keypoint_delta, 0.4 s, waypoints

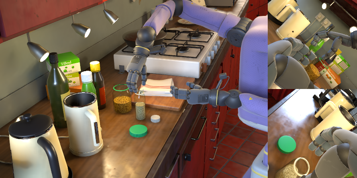R -8 518 1144, 0 100 -1, -56 -1 -83, 56, tips 17 5 106, 26 76 106, 7 76 106. L 159 533 1141, -58 0 82, 82 0 58, 66, tips 17 1 106, 26 -81 107, 7 -81 107. Camera 666, -2 42 91, 100 5 0

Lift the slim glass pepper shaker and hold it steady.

R500509500503501504498501496t500499500i500500500m500500500 L500500500504500503496500497t500500500i500500500m500500500
